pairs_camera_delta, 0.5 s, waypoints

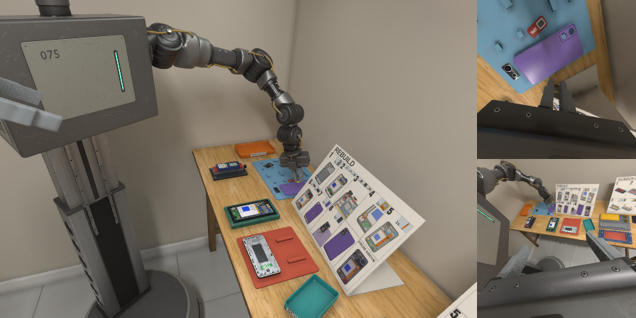R -276 -71 368, 59 22 78, 67 41 -62, 110. L 252 83 1116, 27 84 46, 88 -3 -47, 11. Base. Camera 719, 2 -86 -51

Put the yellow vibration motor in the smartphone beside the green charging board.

R: position x=+0 y=+0 z=+0 | L: position x=-69 y=+22 z=-31 rotation rx=-7.8 ry=-34.3 rz=-1.5 grip=-3 | base forward=+0 left=+0 turn_left=+0.0
